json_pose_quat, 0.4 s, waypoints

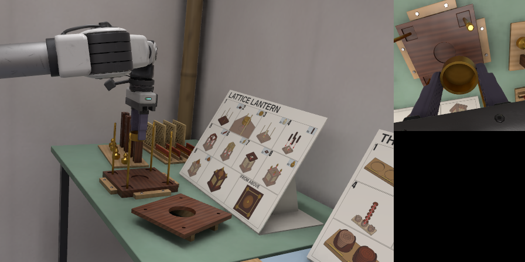R 735 321 139, 0 0 -100, -17 99 0, 46. Base. Camera 494 -835 420, 33 92 -22, 94 -32 9
{"arm": {"position": [0.735, 0.321, 0.139], "rotation": [0.001, 0.083, -0.997, 0.001], "gripper": 0.046}, "base": [0.000, 0.000, 0.000]}

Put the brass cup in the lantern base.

{"arm": {"position": [0.740, 0.289, 0.068], "rotation": [0.003, 0.094, -0.996, 0.005], "gripper": 0.036}}
